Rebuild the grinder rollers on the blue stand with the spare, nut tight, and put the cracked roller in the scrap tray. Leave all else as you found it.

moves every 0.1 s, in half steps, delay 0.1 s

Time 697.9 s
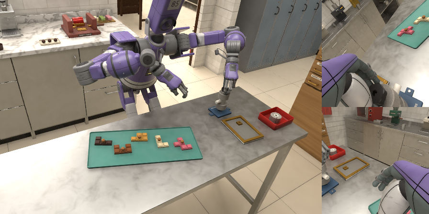C536 R532658503530588536576500435070t515504624i524589626m507589625r490540566e427641501 L600670536500600501486499599045t515484625i523423625m506423625r490459566e620630631

L501498497500398500500
L499498498499394498500
L499500498499388498500
L499500498500386500500e480450393
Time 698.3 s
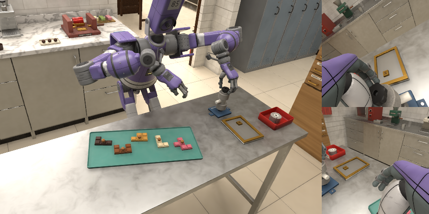C536 R532658503530588536576500435070t515504624i524589626m507589625r490540566e427641501 L600670536500600500420500559045t515484625i523423625m506423625r490459566e619624616

L502500499502390499500t500495500i500505500m500505500
L502500499502388499500e465460400
L500502500502410499500t500495500i500505500m500505500e465462425
L500498500502452499500t500495500i500505500m500505500
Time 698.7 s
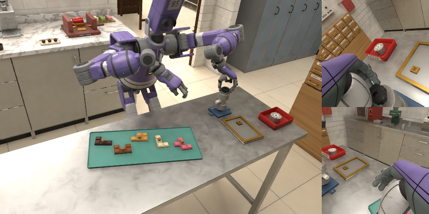C536 R532658502530588536576500435070t515504624i524589626m507589625r490540566e427641501 L600670535500600499401500486036t515479625i523428625m506428625r490459566e613615597

Lt500495500i500505500m500505500
L501500502t500499500i500501500m500501500
Lt501485496i499506498m500506497r500500499
L500500500502522499500t503470490i499513496m499512495r500500497
